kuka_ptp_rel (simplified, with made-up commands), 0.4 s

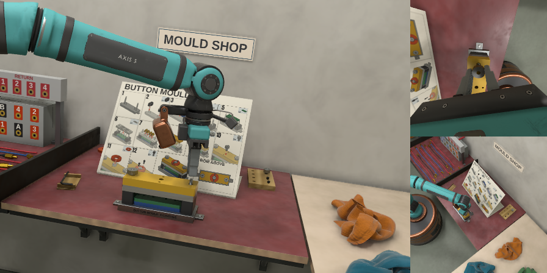R joints 37 7 95 0 78 -164, 594 -399 131, 0 1 -100, -80 -60 0, 27. Base. Camera -195 -816 444, 87 43 -24, 47 -88 11

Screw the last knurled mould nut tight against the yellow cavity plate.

PTP_REL {A1 -0.03, A2 -0.06, A3 0.14, A4 0.01, A5 -0.08, A6 0.03}
GRIP(0.2)
